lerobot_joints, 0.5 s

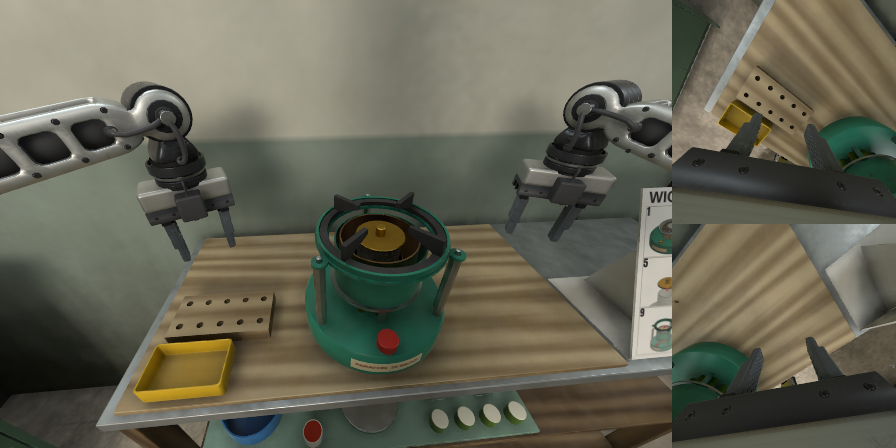R joints 90 71 -77 89 -90 103 -133, 437 -432 183, 0 0 -100, -50 -87 0, 60. L joints 97 33 -87 89 -84 97 -104, 485 142 185, 0 0 -100, 35 -94 0, 60. Torso joints 389. Base. Camera 127 -14 459, 81 -14 -58, -17 -99 0
{"right_j1.pos": 89.6, "right_j2.pos": 71.3, "right_j3.pos": -76.6, "right_j4.pos": 89.0, "right_j5.pos": -90.4, "right_j6.pos": 103.0, "right_j7.pos": -132.6, "right_grip.pos": 54, "left_j1.pos": 97.0, "left_j2.pos": 33.1, "left_j3.pos": -86.6, "left_j4.pos": 88.6, "left_j5.pos": -84.3, "left_j6.pos": 97.1, "left_j7.pos": -103.6, "left_grip.pos": 54, "t1.pos": 388.7, "forward.pos": 0.0, "left.pos": 0.0, "turn_left.pos": 0.0}

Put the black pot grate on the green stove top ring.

{"right_j1.pos": 89.7, "right_j2.pos": 71.3, "right_j3.pos": -76.6, "right_j4.pos": 89.0, "right_j5.pos": -90.4, "right_j6.pos": 103.1, "right_j7.pos": -132.6, "right_grip.pos": 54, "left_j1.pos": 96.7, "left_j2.pos": 33.5, "left_j3.pos": -86.7, "left_j4.pos": 88.4, "left_j5.pos": -84.5, "left_j6.pos": 96.8, "left_j7.pos": -104.4, "left_grip.pos": 54, "t1.pos": 388.7, "forward.pos": 0.0, "left.pos": 0.0, "turn_left.pos": 0.0}
